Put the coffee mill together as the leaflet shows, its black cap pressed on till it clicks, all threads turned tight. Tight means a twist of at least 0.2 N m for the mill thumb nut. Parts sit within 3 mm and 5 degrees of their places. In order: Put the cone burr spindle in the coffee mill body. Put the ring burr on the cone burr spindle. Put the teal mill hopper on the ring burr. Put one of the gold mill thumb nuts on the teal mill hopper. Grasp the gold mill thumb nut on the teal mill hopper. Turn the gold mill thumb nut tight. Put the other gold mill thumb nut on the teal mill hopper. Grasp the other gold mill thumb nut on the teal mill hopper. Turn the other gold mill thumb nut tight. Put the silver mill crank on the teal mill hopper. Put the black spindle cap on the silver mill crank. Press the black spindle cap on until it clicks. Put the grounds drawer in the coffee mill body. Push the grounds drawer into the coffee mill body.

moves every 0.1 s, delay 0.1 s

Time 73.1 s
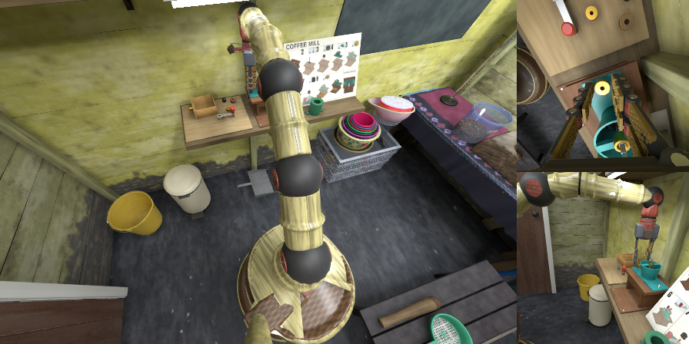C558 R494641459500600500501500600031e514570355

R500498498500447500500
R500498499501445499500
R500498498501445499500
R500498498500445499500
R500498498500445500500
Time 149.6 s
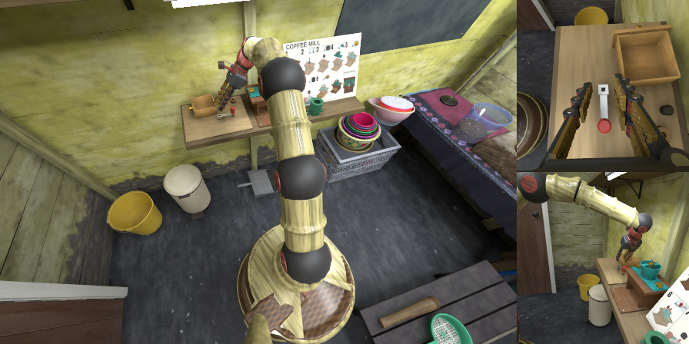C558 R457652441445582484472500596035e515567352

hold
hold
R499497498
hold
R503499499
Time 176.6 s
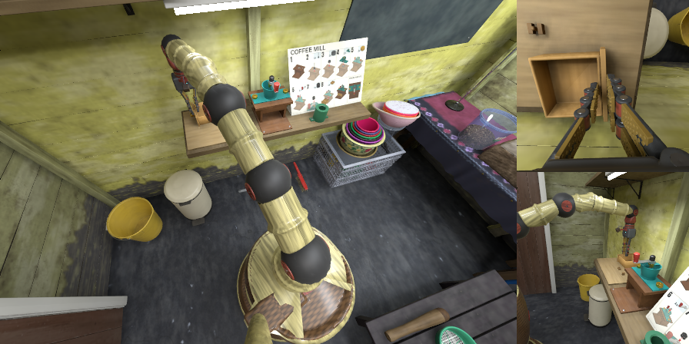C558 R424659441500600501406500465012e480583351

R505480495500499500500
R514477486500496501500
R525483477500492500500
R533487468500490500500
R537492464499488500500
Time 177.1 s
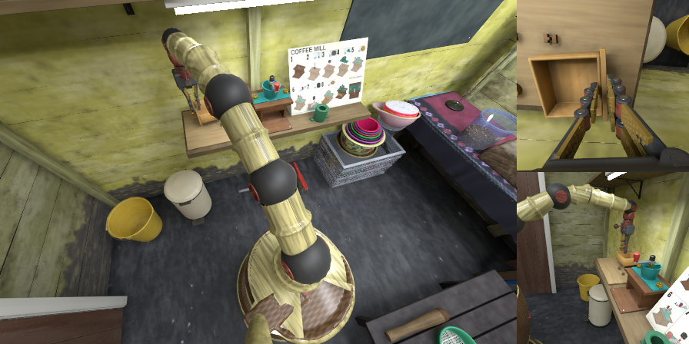C558 R430652435499600501409500459012e485571344

R538495464499487499500
R539496465499487499500
R541496467500485499500
R544496471500483499500
R548498476499481499500
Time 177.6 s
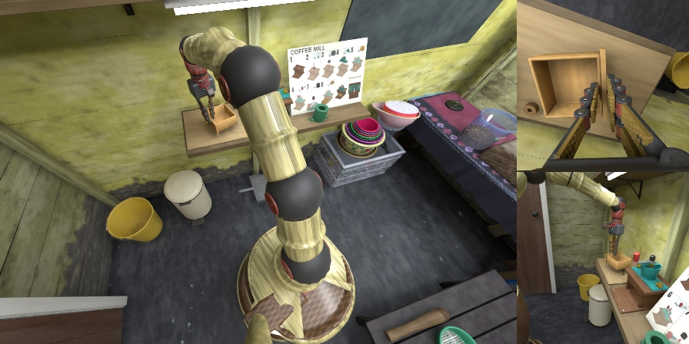C558 R449650416499600501422500438012e499549327

R550500482499479499500
R551501488500478499500
R552502492500477499500
R552502494500476499500
R553503494500476499500
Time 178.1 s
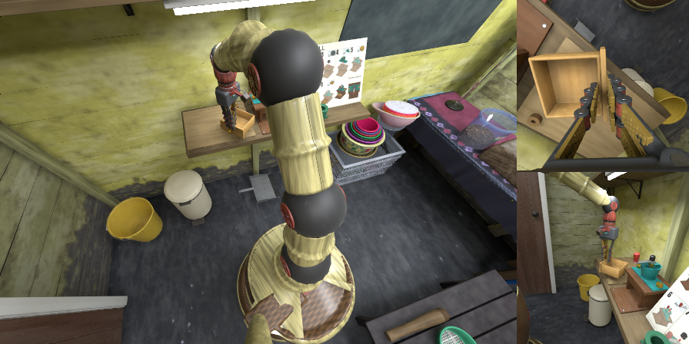C558 R473650408499600500448500414012e512540316

R552503494501476498500
R552502494501475498500
R552502494500475499500
R552503495500476499500
R552504498501477499500
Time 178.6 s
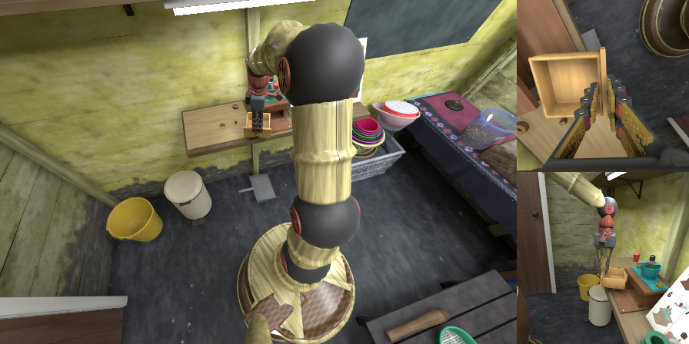C558 R504653404499600500497500400012e523537311

R549504502501479499500
R539504511500486499500
R526504518500494498500
R515503518
R509501512
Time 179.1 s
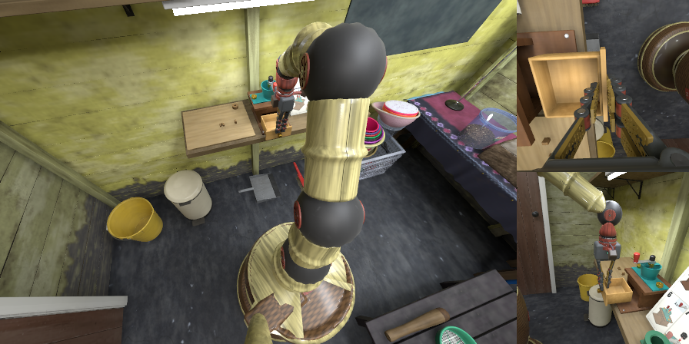C558 R526656408499600499528500404012e529538315

R504499504501500500500
hold
hold
hold
hold
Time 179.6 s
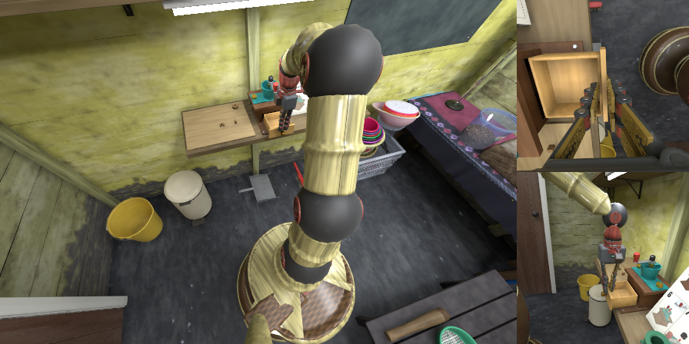C558 R529657411500600500528500404012e530539317

hold
R499497499
R498497499
hold
R499498499
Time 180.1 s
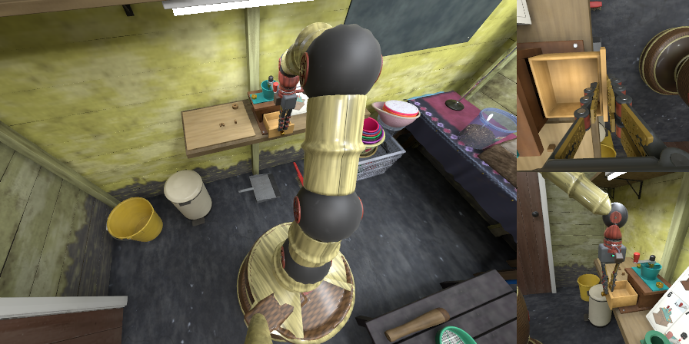C558 R528657411500600500528500404012e530539317

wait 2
R500499499
R499501499
R499503499
R499503498
R499503498
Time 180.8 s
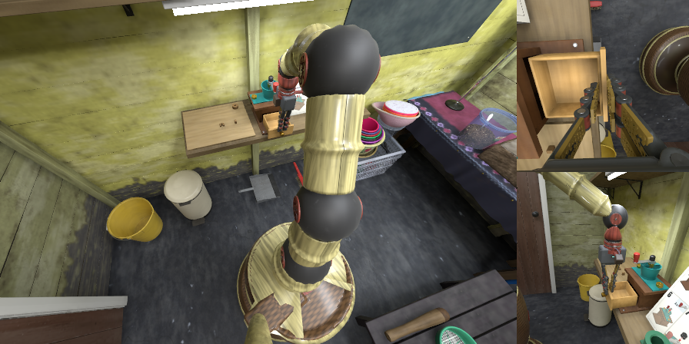C558 R528659411500600500528500404012e530540318

R500502499
R500498499
hold
hold
hold
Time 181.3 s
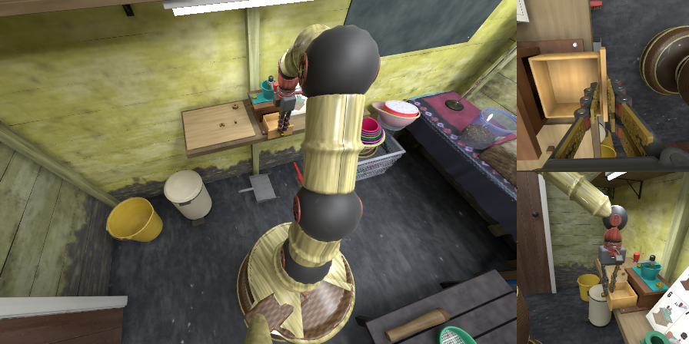C558 R528659411500600500528500404012e530540318

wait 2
R500497500
R499497501
R498496503
R498497504
R498497504
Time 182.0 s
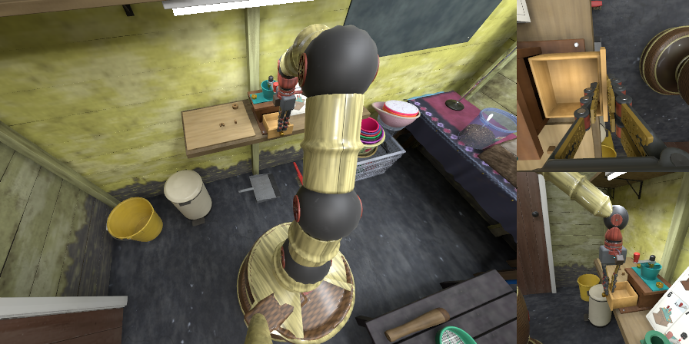C558 R528659411500600500528500404012e530540319

R498498503
R498498503
R499498503
R499497504
R499497504
